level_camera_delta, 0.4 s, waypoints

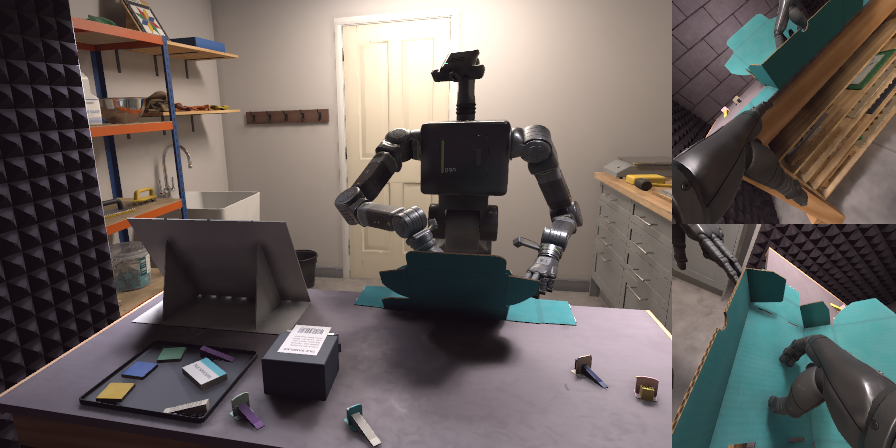R 275 497 1142, 0 100 0, 80 0 -60, 55, tips 13 12 124, 23 81 125, 6 82 125, -10 41 65, -21 39 58. L 544 566 1254, -21 94 -27, 56 34 75, 96, tips 15 12 123, 27 -143 97, 4 -153 102, -10 -40 66, -21 -39 60. Base. Camera 1414, -1 24 97, 100 4 0

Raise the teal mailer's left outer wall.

R499514504500500500501t502500500i501501500m500500500r500500499l500500500 L483517488499474500500t501500500i500500500m500500500r500500500l501500500 B500500500
